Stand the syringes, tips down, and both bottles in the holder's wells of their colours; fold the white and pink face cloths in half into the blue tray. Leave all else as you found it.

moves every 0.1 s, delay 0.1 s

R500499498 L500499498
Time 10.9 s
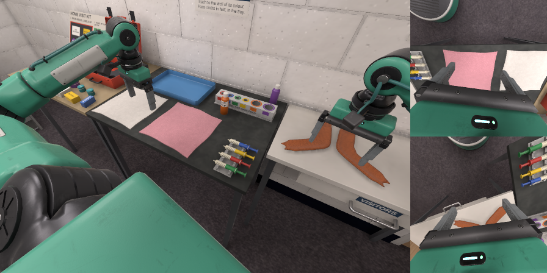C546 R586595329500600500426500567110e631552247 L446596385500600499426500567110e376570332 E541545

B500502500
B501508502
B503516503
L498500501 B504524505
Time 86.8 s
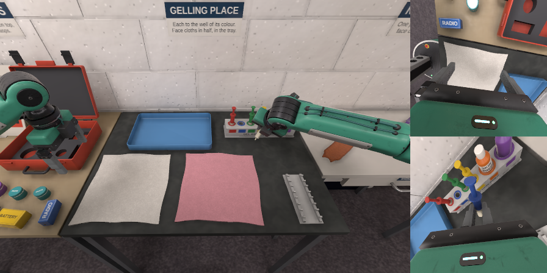C545 R555621385504579561587528459016e633573302 L404609340500600500501500600110e347582271 E500544

R486492518511489489500
R486492518511489489500
R486493518511490490500
R486494518511490490500
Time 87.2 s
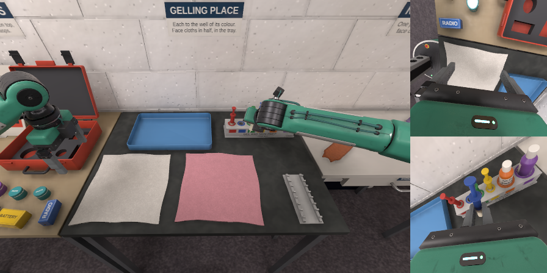C545 R549618393505568574596517477016e628572307 L404609340500600500501500600110e347582271 E500544

R486497519511489490500
R487501519511490491500
R490505519508492493500
R493507518505494495500
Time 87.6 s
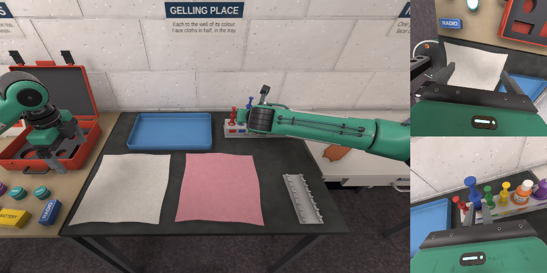C545 R543617402502554584600505494016e623573311 L404609340500600500501500600110e347582271 E500544

R497506515503497497500
R499504510
R501502505
hold
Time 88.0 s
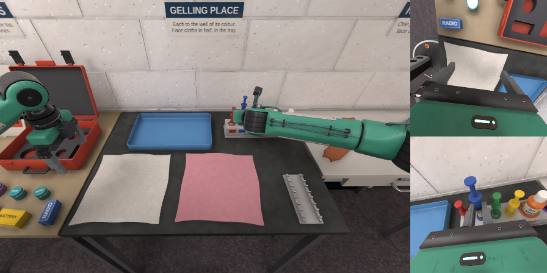C545 R541620409501550587600500499016e619575313 L404609340500600500501500600110e347582271 E500544

hold
hold
R501501499
R501503498e499499501
R501507498
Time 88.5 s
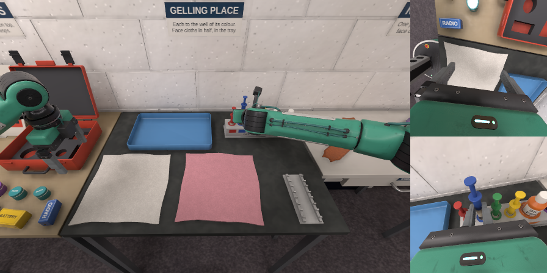C545 R541620410501550587600500499016e619575313 L404609340500600500501500600110e347582271 E500544

R501510498
R501513499
R501516499
R501516499
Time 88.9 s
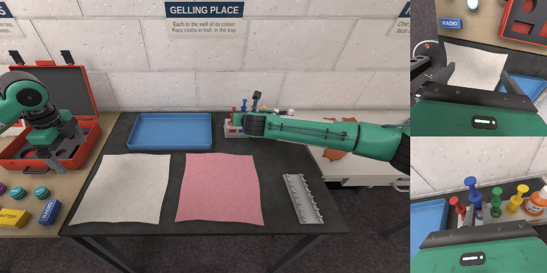C545 R541625409501550586600500499016e619577313 L404609340500600500501500600110e347582271 E500544

R501515499
R501512498
R500507498
R500503499
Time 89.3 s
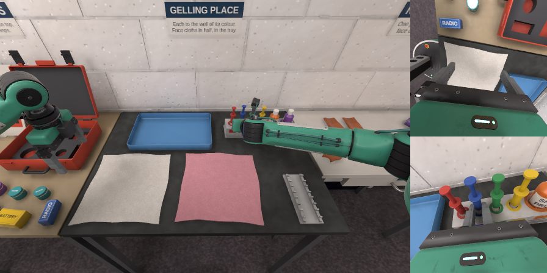C545 R541631409501550587600500499016e618580313 L404609340500600500501500600110e347582271 E500544

hold
hold
R501501499500500500511
hold
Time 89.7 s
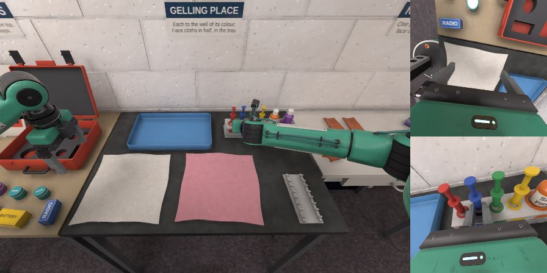C545 R541632410501550587600500499016e618581313 L404609340500600500501500600110e347582271 E500544

R499501499
hold
hold
hold
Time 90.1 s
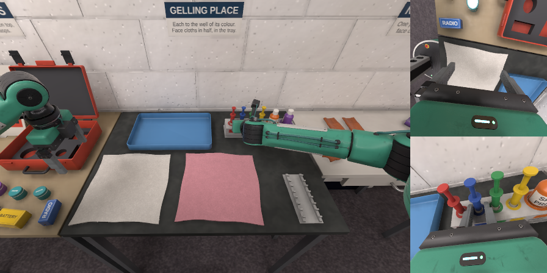C545 R542632409501549587600500499026e618581313 L403609340500600500501500600110e347582271 E500544

L501500499500500500461
R499498494 L500507499e499497499
R498495489499500501500 L500516500501500500460e497495495
R496491482498502502500 L499527500501500501464e499500496
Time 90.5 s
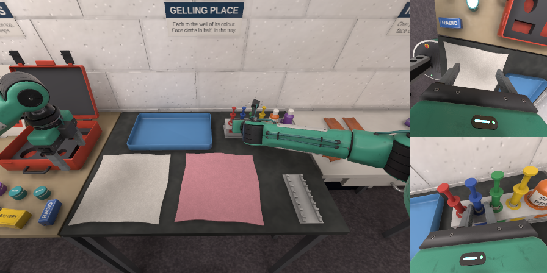C545 R541632409501550587600500499027e618581313 L404610340500600499501501600076e347581270 E500544

R492489477497505503503 L500537499e500507495
R485493475495509504500 L500542499500500500500
R478496477494512506500 L500540500
R474499477493513508500 L500530499
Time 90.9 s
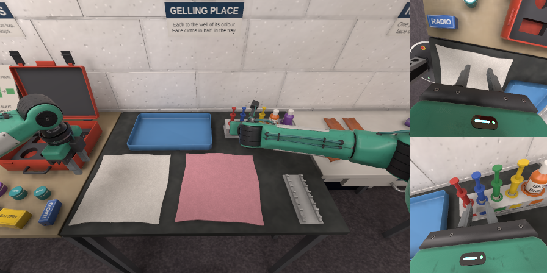C545 R537629400505554584600504492030e617581314 L403625340500600500501500600040e346583268 E500544

R473499477492514508500 L500518499
R472499477491515508500 L501507499
R472499477491515508503
R472500477492515508500
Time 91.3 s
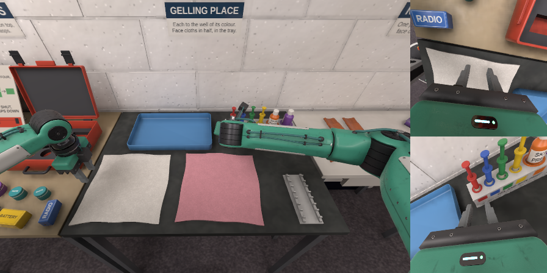C545 R525629390514564575595514471030e606584319 L403635340500600500500500600040e346585266 E500544

R472500477492515508500
R472499477492515508500
R472499477491515509500
R472499477491514509500e468509506 L501499499
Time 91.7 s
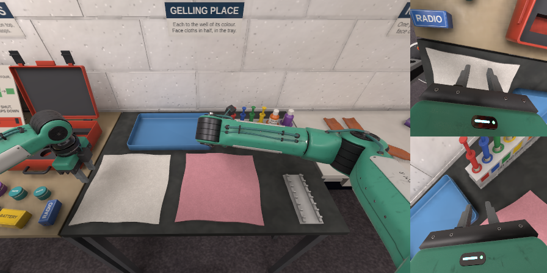C545 R513629381521575563583520448033e592589323 L404635340500600500501500600040e346585266 E500544

R472499477492514508500
R471499476492515508503
R470499476492515508500e468505503
R470499477492514508500e472492506
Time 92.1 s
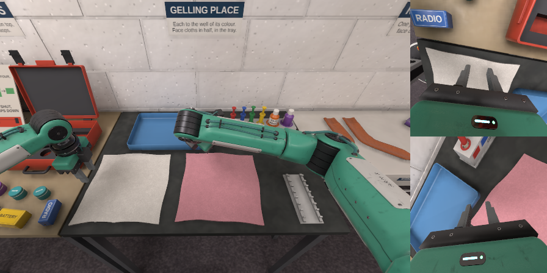C545 R500629371522585547567522429036e579593325 L404634340500600500501500600040e347585266 E500544

R471498477492514509500e475486507
R471499476491515509500e476486506
R470498476491514509500e478486505
R469498476491514509503e477484505
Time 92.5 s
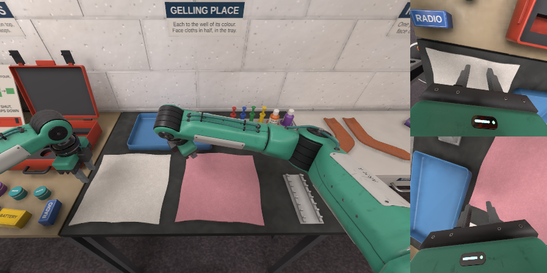C545 R487629361520593532547519414036e568589328 L404634340500600500501500600040e347585266 E500544

R470498476492515508500e479483504
R470498476492515508500e480484503
R470498477491514509500e480492501
R469498477491514509500
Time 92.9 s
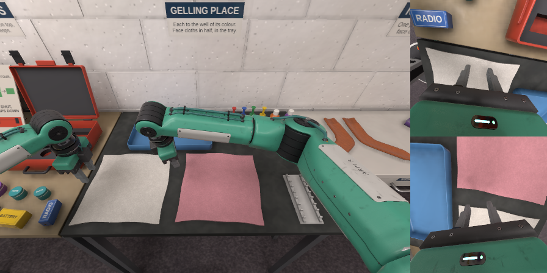C545 R471629350512598514522512403039e557582330 L404635340500600500501500600040e347585266 E500544

R471500478492514508500
R475505480493512507500
R482510485495509506500
R490512491497505504500
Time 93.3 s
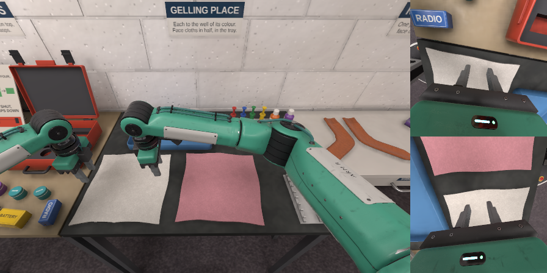C545 R460629342503600503504503400039e551586328 L404634340500600500501500600040e347585266 E500544

R496512495
R500507498
hold
hold
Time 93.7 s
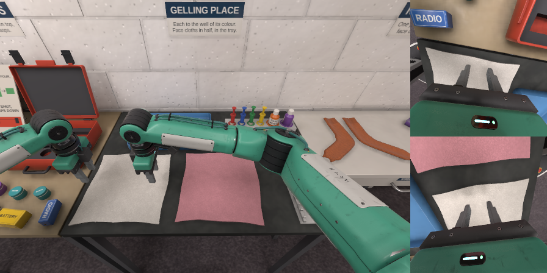C545 R457634340500600500499500400039e550590327 L404634340500600500501500600040e347585266 E500544

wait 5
R502503499 L502502498
R502507498 L504506497
R503513497500499500500 L506512495500499500500
R503517497500498500500 L507516494500498500500
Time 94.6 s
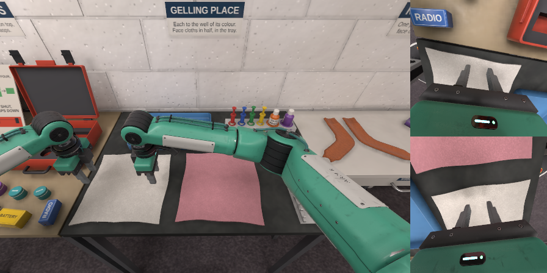C545 R458636340500600500500500400039e550591327 L404636340500600500501500600040e347586266 E500544

R503519497 L507517494
R502517497 L506516495500499500500
R502513498 L503512497
R502509499 L501509498
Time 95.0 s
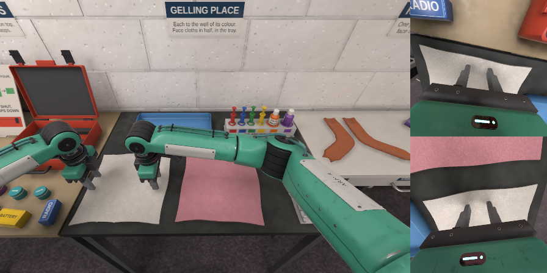C545 R458644339500600500501500400039e551595325 L407643338500600500498500600040e347588266 E500544

R501506499 L501505499
R501503499500499500500 L501503499
R501503499 L501502499
R501503499500500500500
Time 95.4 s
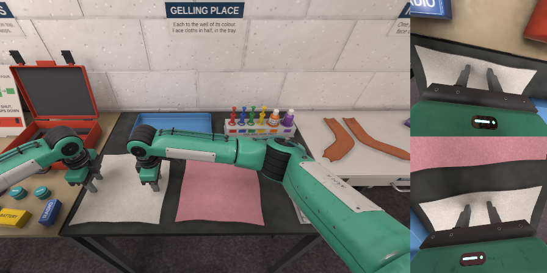C545 R458646339500600500502500400039e551596325 L407646338500600500498500600040e348589266 E500544

R501503499500500500493 L501502499500500500493
hold
R501503499500500500493 L501501499500500500493
hold
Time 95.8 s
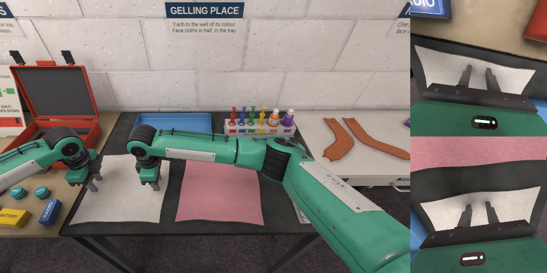C545 R458646339500600500502500400033e551596325 L407646338500600500498500600034e347589266 E500544

R501503499500500500493 L501502499500500500493
hold
R501503499500500500493 L501501499500500500493
hold
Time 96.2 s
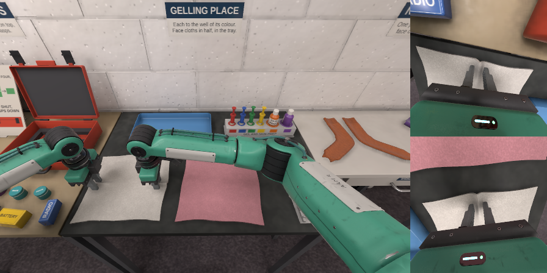C545 R458646339500600500502500400021e551596325 L407646338500600501498499600021e347589266 E500544

R501503499500500500494 L500502499499500500494
hold
R501503499500500500497 L500501499500500500497
hold
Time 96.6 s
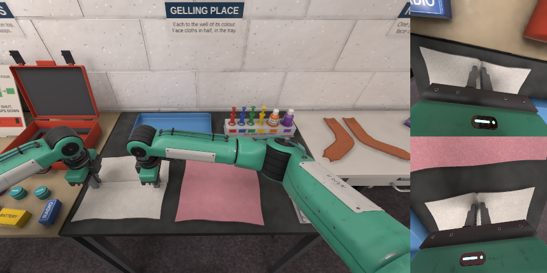C545 R458646339500600501502501400010e551596325 L407646338500600500498500600009e347589266 E500544

R501503500500500500497 L501502499500500501497
hold
hold
hold
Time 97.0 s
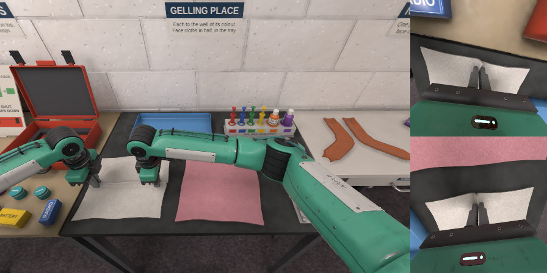C545 R458646339500600501502501400004e551596325 L407646338500600500498500600004e348589266 E500544

R501496499 L500495499
R501488500500500500504 L501487499500500499504
R501475500 L501474499
R502462499 L501462499
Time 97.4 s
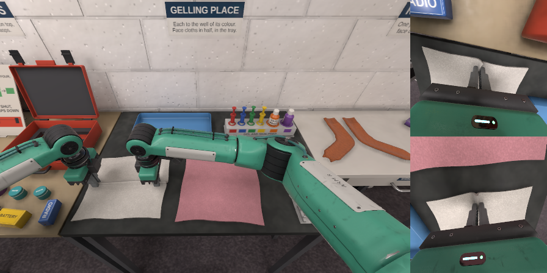C545 R458644339500600500502500400004e551595325 L407644338500600500498500600004e348589265 E500544

R502456499e497477507 L502456499
R503455501e498475507 L503456501
R507455506501500500500e501472508 L507456507501500500500
R512456513503500500500e509461510 L513457514503500500500
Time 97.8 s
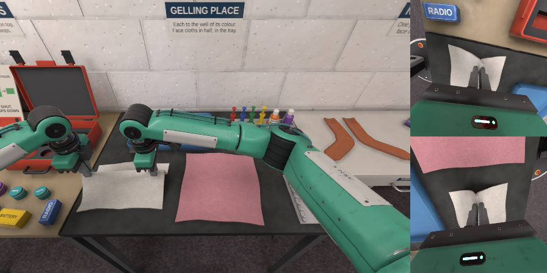C545 R459627339500600501502501400004e551587328 L407627338500600501498499600004e347584268 E500544

R519459520505501500500e515461509 L519459521504500501500
R524462526506501500500 L525462528506500501500e516494537
R529471532507501500500 L529470533508501500500e518490538
R532478536508501500500 L532477537509501500500e519489537
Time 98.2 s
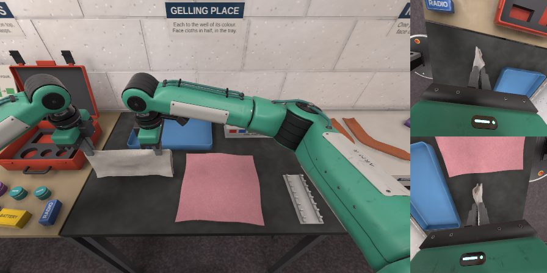C545 R467608349500600508501508400004e560570332 L416608348500600508498492600004e354582284 E500544

R535484538509501500500 L534484540509501500500e523490538
R536489540510501500500 L535489543510501500500e526494537
R534492542510501500500 L533492544510501500500
R529494543509501500500 L529494545510501500500
